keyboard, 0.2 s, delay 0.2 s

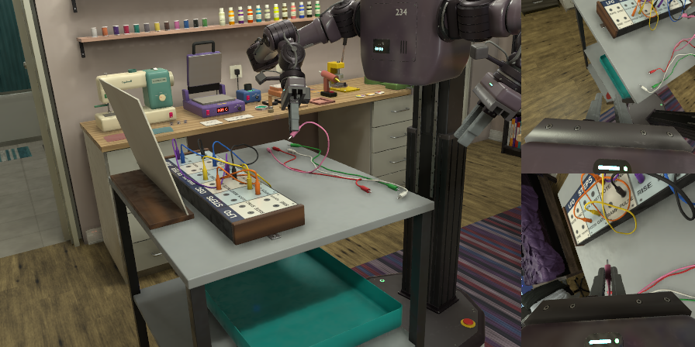R 67 332 1278, -4 81 -59, -17 58 80, 10. L 379 283 943, -53 83 17, 12 -12 99, 22. Base. Camera 491, -2 33 94, 100 6 0

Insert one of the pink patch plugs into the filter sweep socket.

R> a36 r1 w35 k3 e22 l8 x10
